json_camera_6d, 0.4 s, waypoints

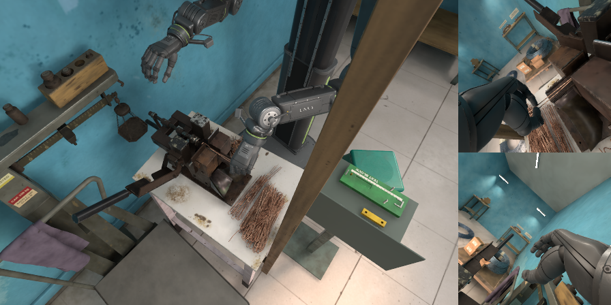R -191 -203 761, -33 87 37, -40 22 -89, 35, tips 12 15 105, 18 63 106, 3 63 105, -10 64 102, -23 65 92. L 32 48 839, 2 50 87, 56 -72 40, 0, tips 15 -29 90, 16 -45 92, 5 -36 55, -8 -34 50, -18 -34 45. Base. Camera 925, -2 -50 -87
{"right": {"position": [-0.191, -0.203, 0.761], "rotation": [0.853, 0.443, -0.276, -0.402, 0.220, -0.889], "gripper": 0.035, "thumb": [0.012, 0.015, 0.105], "index": [0.018, 0.063, 0.106], "middle": [0.003, 0.063, 0.105], "ring": [-0.010, 0.064, 0.102], "little": [-0.023, 0.065, 0.092]}, "left": {"position": [0.032, 0.048, 0.839], "rotation": [-0.826, -0.480, 0.297, 0.564, -0.722, 0.401], "gripper": 0.000, "thumb": [0.015, -0.029, 0.090], "index": [0.016, -0.045, 0.092], "middle": [0.005, -0.036, 0.055], "ring": [-0.008, -0.034, 0.050], "little": [-0.018, -0.034, 0.045]}, "base": [0.000, 0.000, 0.000]}

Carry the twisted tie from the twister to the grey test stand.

{"right": {"position": [-0.191, -0.203, 0.761], "rotation": [0.853, 0.443, -0.276, -0.402, 0.219, -0.889], "gripper": 0.036, "thumb": [0.012, 0.015, 0.104], "index": [0.018, 0.064, 0.105], "middle": [0.003, 0.063, 0.105], "ring": [-0.010, 0.063, 0.102], "little": [-0.023, 0.065, 0.092]}, "left": {"position": [0.032, 0.034, 0.814], "rotation": [-0.822, -0.536, 0.191, 0.564, -0.721, 0.403], "gripper": 0.000, "thumb": [0.015, -0.033, 0.088], "index": [0.017, -0.041, 0.090], "middle": [0.005, -0.037, 0.054], "ring": [-0.008, -0.035, 0.048], "little": [-0.018, -0.034, 0.045]}, "base": [0.000, 0.000, 0.000]}
